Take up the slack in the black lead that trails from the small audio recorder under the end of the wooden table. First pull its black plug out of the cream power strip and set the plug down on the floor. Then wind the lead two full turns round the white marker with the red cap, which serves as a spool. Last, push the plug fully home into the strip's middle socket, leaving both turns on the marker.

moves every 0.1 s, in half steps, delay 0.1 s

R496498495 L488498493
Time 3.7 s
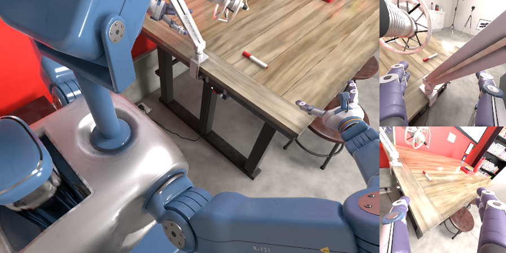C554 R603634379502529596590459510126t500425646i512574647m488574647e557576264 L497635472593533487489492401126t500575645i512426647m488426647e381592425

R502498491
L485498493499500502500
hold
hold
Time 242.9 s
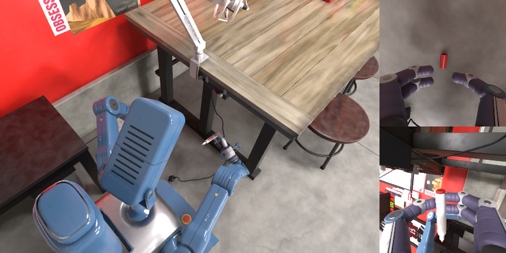C554 R540771435445463575494591541011t500483631i512511630m488510630e538729350 L444853463500600500538500593031t500525630i512476631m488476631e403727438

L494512495
L492520494
L491524495500498500500
L491530495
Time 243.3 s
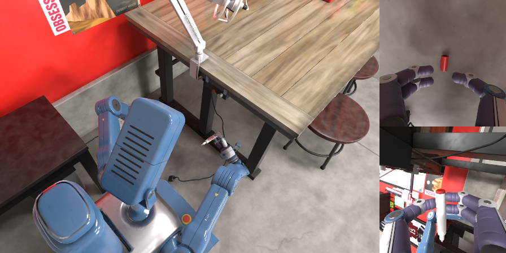C554 R540771435445463575494591541011t500483631i512511630m488510630e538729350 L443856462500600500538500593031t500525630i512476631m488476631e405728439

L491534495500498500500
L492532494
L494530495501498498500
L496526495
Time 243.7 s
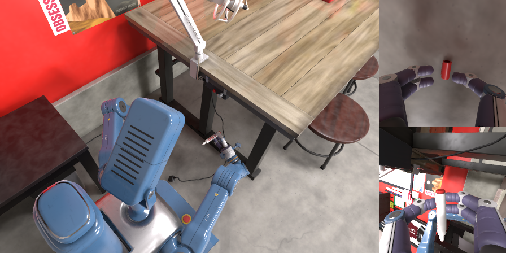C554 R540771435445463575494591541011t500483631i512511630m488510630e538729350 L442864462499600500537501593031t500525630i512476631m488476631e411732441

L498522496
L498514496500500500500
L496508495
L496502495
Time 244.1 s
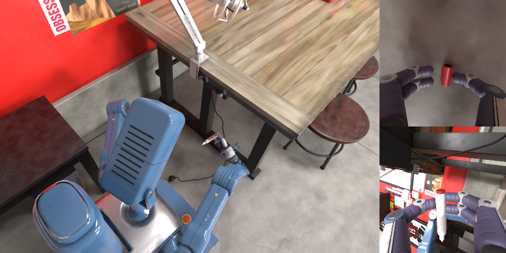C554 R540771435445463575494591541011t500483631i512511630m488510630e538729350 L442869462500600500536500593031t500525630i512476631m488476631e416735442

hold
hold
L503498502500506500500
L509498507500510500500
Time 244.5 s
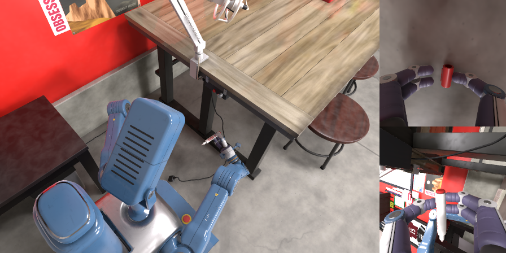C554 R540771435445463575494591541011t500483631i512511630m488510630e538729350 L442869462500600500537500593031t500525630i512476631m488476631e417735442

L506500505
L500504497
L496504495
L498502496
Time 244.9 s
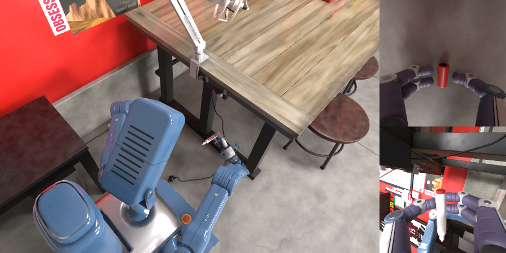C554 R540771435445463575494591541011t500483631i512511630m488510630e538729350 L443871463500600499540501592031t500525630i512476631m488476631e421737443

hold
hold
L496496495
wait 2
Lt500496500i500505500m500505500
hold
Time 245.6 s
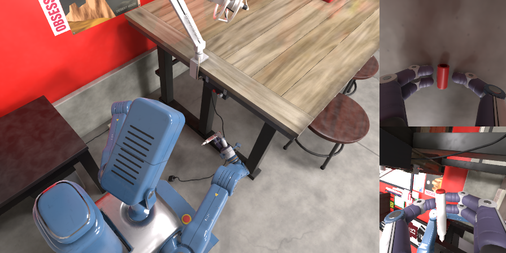C554 R540771435445463575494591541011t500483631i512511630m488510630e538729350 L443871463500600500540501592031t500525630i512476631m488477631e421737443

Lt500496500i500505500m500505500
Lt500497500i500505500m500505500
Lt500497500i500505500m500505500
Lt500497500i500505500m500505500
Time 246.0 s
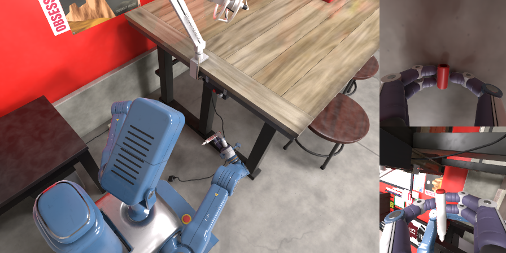C554 R540771435445463575494591541011t500483631i512511630m488510630e538729350 L443871463500600500540501592019t500520630i512483631m488483631e421737443

Lt500497500i500505500m500505500
Lt500500499i500501499m500501499
Lt500496497i500504498m500504498
Lt500492495i500506496m500507496
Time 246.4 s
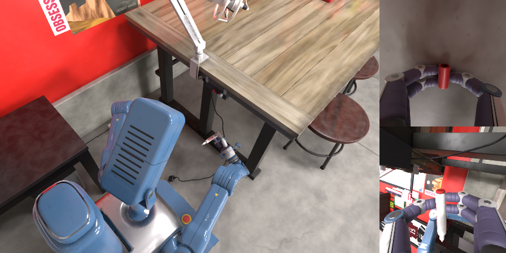C554 R540771435445463575494591541011t500483631i512511630m488510630e538729350 L443871463500600500540501592017t500519630i512485631m488485631e421737443

Lt500490495i500507496m500507496
Lt500490495i500509496m500509496
Lt500491496
hold
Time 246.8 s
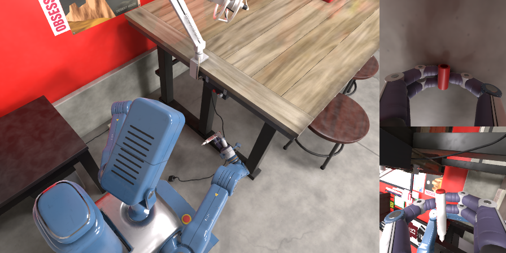C554 R540771435445463575494591541011t500483631i512511630m488510630e538729350 L443871463500600500540501592014t500517628i512486630m488486630e421737443

hold
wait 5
L498492496
L498486496
L495482496
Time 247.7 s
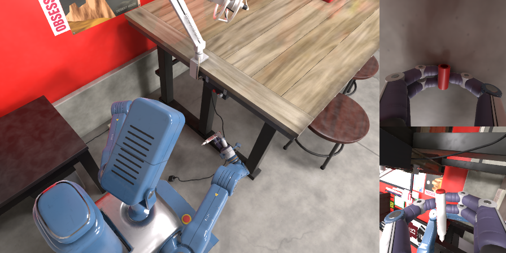C554 R540771435445463575494591541011t500483631i512511630m488510630e538729350 L444871463500600500540501592014t500517628i512486630m488486630e421737443

L495478496
L498472496
L498466496
L498462496
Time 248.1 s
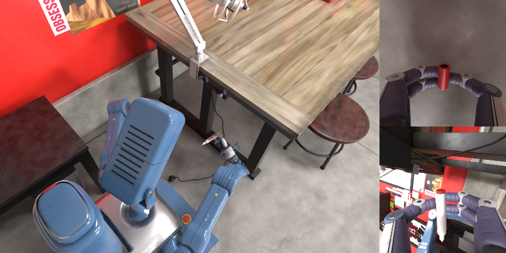C554 R540771435445463575494591541011t500483631i512511630m488510630e538729350 L444866464500600500540500592014t500517628i512486630m488486630e417734442

L495458496
L495458496
L497460498
L498474496
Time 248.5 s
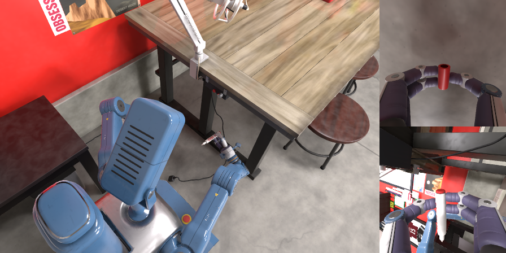C554 R540771435445463575494591541011t500483631i512511630m488510630e538729350 L443859464500600500540500592014t500517628i512486630m488486630e410730440

hold
R498498499500502500500
hold
hold
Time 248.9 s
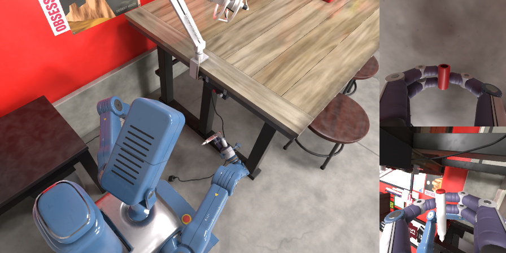C554 R540771435445463575495591541011t500483631i512511630m488510630e538729350 L444857464500600500540500592014t500517628i512486630m488486630e407728440

L506488489502506497500
L516480482505514494500
L527474475508520493500
L536470467509526492500
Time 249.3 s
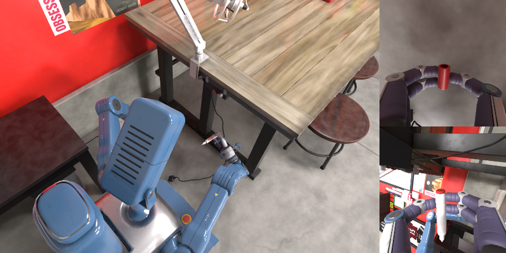C554 R540771435445463575495591541011t500483631i512511630m488510630e538729350 L447854461503600503548496588014t500517628i512486630m488486630e406726439

L542464462509530489500
L543462460508532486500
L545462459510534487500
L542464459510532487500t500492497i500509495m500509495
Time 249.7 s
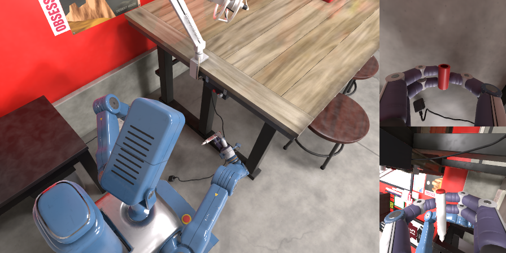C554 R540771435445463575495591541011t500483631i512511630m488510630e538729350 L456847455511599508564487576014t500517628i512486630m488486630e405722437

L541464461510534487500
L537466463511534486500
L535468461511534486500
L534468463508532486500
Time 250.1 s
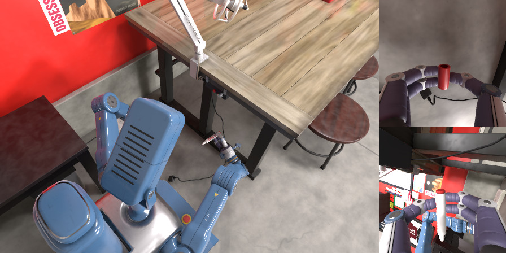C554 R540771435445463575495591541011t500483631i512511630m488510630e538729350 L466840447523597512579475556014t500518629i512486630m488486630e405717435

L535466464509534485500
L534466469509532485500
L533464467511532486500
L532464469511532486500
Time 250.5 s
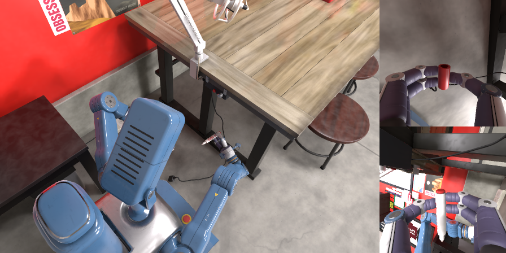C554 R540771435445463575495591541011t500483631i512511630m488510630e538729350 L475833440535593512587463533014t500518629i512486630m488486630e404714433

L526466472509530485500
L524466473509530485500
L520470475508526486500
L515474481506520489500
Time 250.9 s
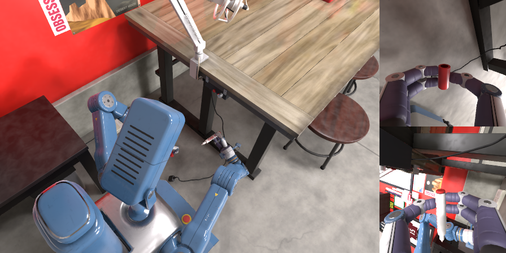C554 R540771435445463575495591541011t500483631i512511630m488510630e538729350 L482826433547588509587452510014t500518629i512486630m488486630e403711431

L506484489502510494500
hold
hold
L493496502501500498500
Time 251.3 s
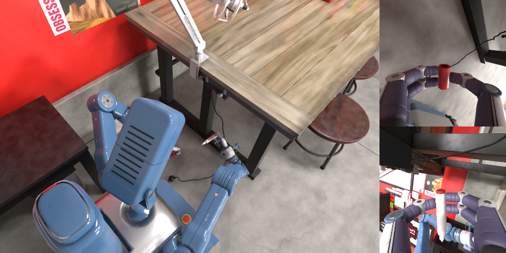C554 R540771435445463575495591541011t500483631i512511630m488510630e538729350 L484824431551586508586449504014t500518629i512486630m488486630e403710430

hold
hold
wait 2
L493496502
hold
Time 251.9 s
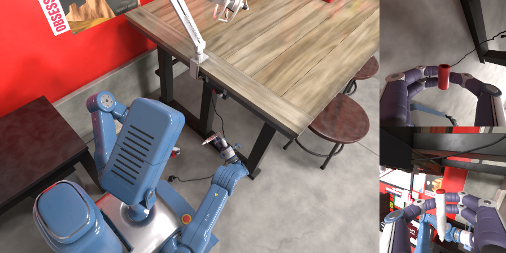C554 R540771435445463575495591541011t500483631i512511630m488510630e538729350 L484824431551586508586449503014t500518629i512486630m488486630e402710430

L493496502
L493496502
hold
hold
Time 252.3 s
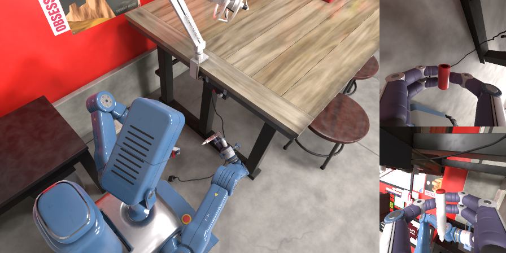C554 R540771435445463575495591541011t500483631i512511630m488510630e538729350 L484824431551586508586449503014t500518629i512486630m488486630e402711430

L496494502500502500500
L504488501498508499500
L519478502499520494500
L536464500499532489500
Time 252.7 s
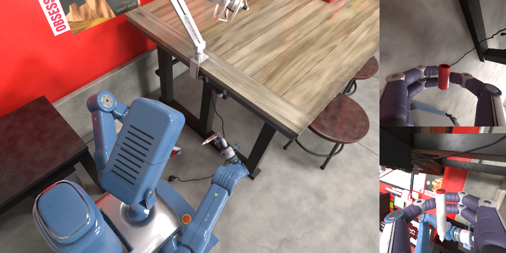C554 R540771435445463575495591541011t500483631i512511630m488510630e538729350 L485823432552585505585448500014t500518629i512486630m488486630e403710430

L548450500498540486500
L554438496498544483500
L555432492496546482500
L549436490499540482500
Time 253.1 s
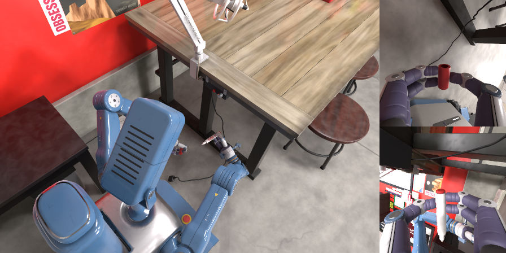C554 R540771435445463575495591541011t500483631i512511630m488510630e538729350 L498811430560579485574439473014t500518629i512486630m488486630e416699424

L533452490499528484500
L518472493500516490500
L504488498
hold
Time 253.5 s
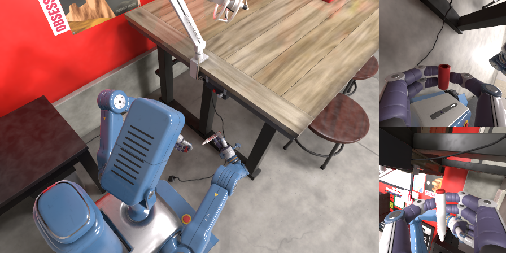C554 R540771435445463575495591541011t500483631i512511630m488510630e538729350 L504804429562575477566434463014t500518629i512486630m488486630e420696421

L496498499498500499500
hold
L497494498500502500500
L501488493500508497500
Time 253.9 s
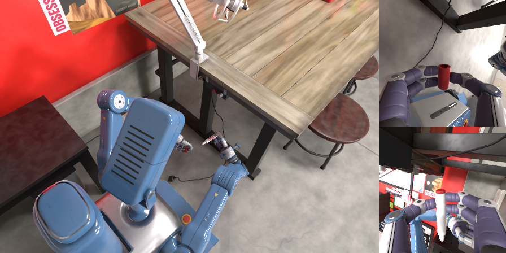C554 R540771435445463575495591541011t500483631i512511630m488510630e538729350 L504804428563574476565433463014t500518629i512486630m488486630e420696421

L502480484499516494500
L504474475501522493500
L503466470499526492500
L501462466497532490500
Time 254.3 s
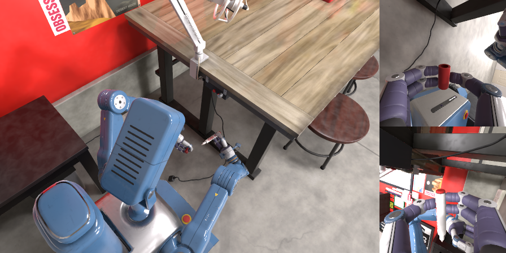C554 R540771435445463575495591541011t500483631i512511630m488510630e538729350 L505800424562572468557431456014t500518629i512486630m488486630e421695420

L503458464497534490500
L505452464497534490500
L510446467499532489500
L513442470499532489500
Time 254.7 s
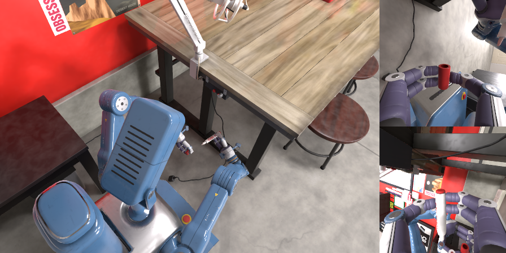C554 R540771435445463575495591541011t500483631i512511630m488510630e538729350 L506791416557567453540427445014t500518629i512486630m488486630e424691416

L520444475497528490500
L524454486496522492500
L527466498498514493500
L527482508
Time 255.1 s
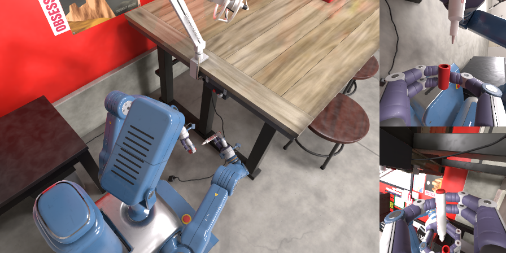C554 R540771435445463575495591541011t500483631i512511630m488510630e538729350 L511780412551563442525424439014t500518629i512486630m488487630e432686409

L520492510
L509496507
hold
hold
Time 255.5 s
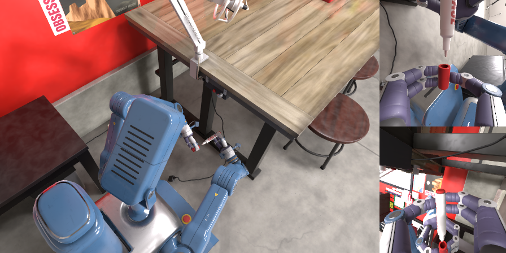C554 R540771435445463575495591541011t500483631i512511630m488510630e538729350 L514778414551563441523424439014t500518629i512486630m488487630e437687407

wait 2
L506498502
L513496503499500502500
L516494505
L514494508t500492497m500510494
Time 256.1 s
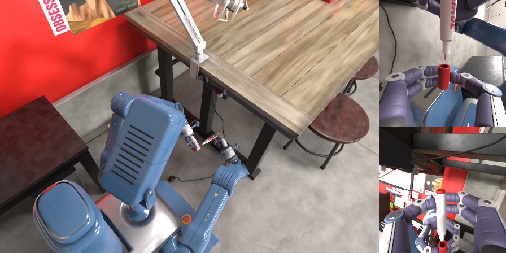C554 R540771435445463575495591541011t500483631i512511630m488510630e538729350 L516778414551562441524424440014t500518629i512486630m488487630e439687407

L509496507
L508496506
L505498504
L503498502
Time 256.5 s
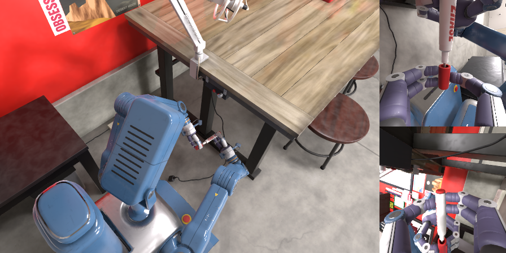C554 R540771435445463575495591541011t500483631i512511630m488510630e538729350 L518777416551563441524424440014t500518629i512487630m488487630e441688407

hold
hold
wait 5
L500498497
hold
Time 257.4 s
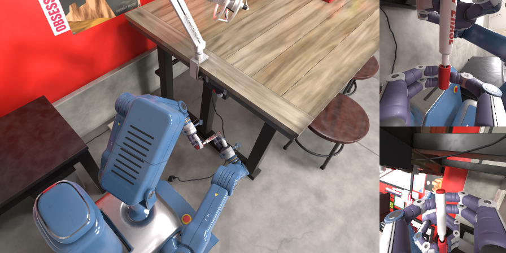C554 R540771435445463575495591541011t500483631i512511630m488510630e538729350 L519777416551563441524424440014t500518629i512487630m488487630e442688407

hold
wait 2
L500496500
hold
L502496501
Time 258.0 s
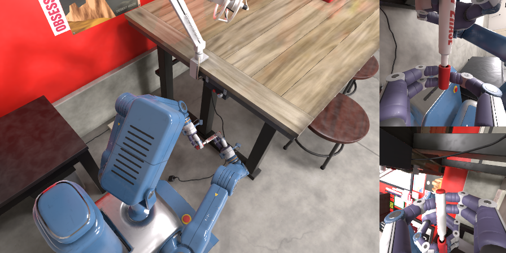C554 R540771435445463575495591541011t500483631i512511630m488510630e538729350 L519777416551563441524424440014t500518629i512487630m488487630e442688407

L503498502
L503498502
L503498502
L505496504
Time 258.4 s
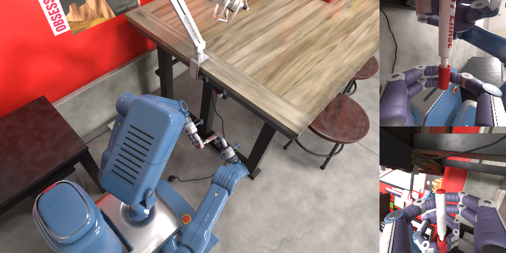C554 R540771435445463575495591541011t500483631i512511630m488510630e538729350 L520777417551563441524424440014t500518629i512487630m488487630e443688407

L505496504
L503498502
L503498502
L506498502
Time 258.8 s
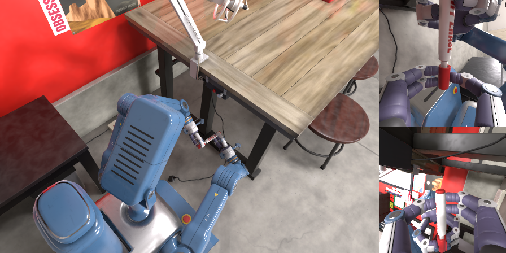C554 R540771435445463575495591541011t500483631i512511630m488510630e538729350 L521777418551563441524424440014t500518629i512487630m488487630e444689407

L506498502
L505496504
L503496502
L503496502
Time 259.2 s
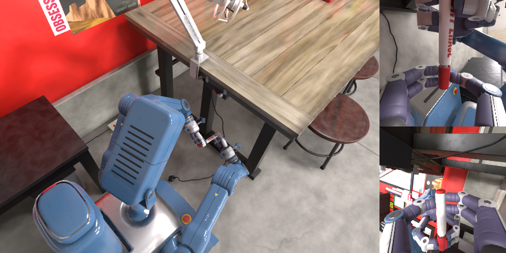C554 R540771435445463575495591541011t500483631i512511630m488510630e538729350 L523776419551563441524424440014t500518629i512487630m488487630e445689407

L505496504
hold
R498498499 L498498499
hold
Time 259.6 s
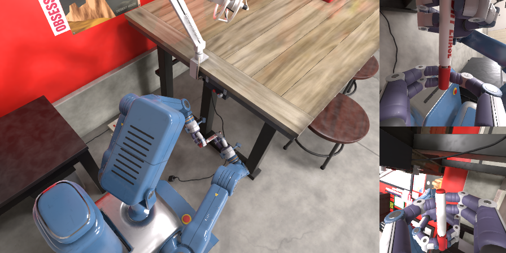C554 R540770435445463575495591541011t500483631i512511630m488510630e538729350 L523776419551562441524424440014t500518629i512487630m488487630e446690408

hold
hold
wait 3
L498498499500498500500
hold
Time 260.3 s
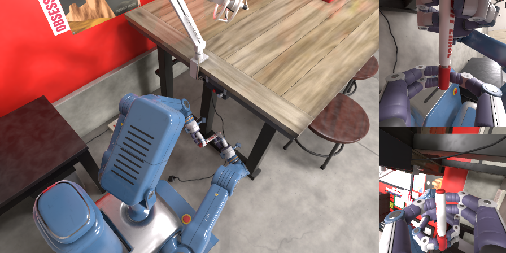C554 R540770435445463575495591541011t500483631i512511630m488510630e538729350 L523776419551563441524424440014t500518629i512487630m488487630e445690407

hold
L500498500
L502498501
L503498502
L503496502
